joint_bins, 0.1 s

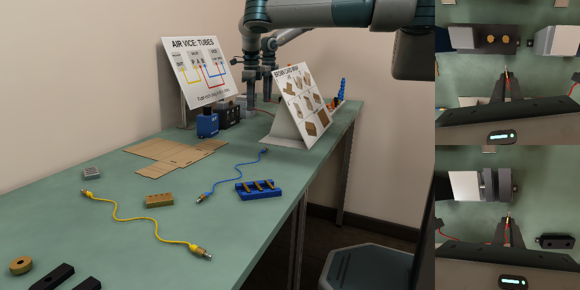R joints 97 31 -119 89 -83 65 -116, 659 -203 81, 0 0 -100, -16 -99 0, 12. L joints 92 10 -110 78 96 -71 76, 657 -1 80, -1 0 -100, 16 -99 0, 12. Torso joints 791. Base. Camera 96 1263 392, 47 -82 -33, -87 -50 -2

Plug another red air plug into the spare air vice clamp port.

128 128 128 129 128 128 123 0 128 126 128 126 128 127 121 0 128 128 128 128
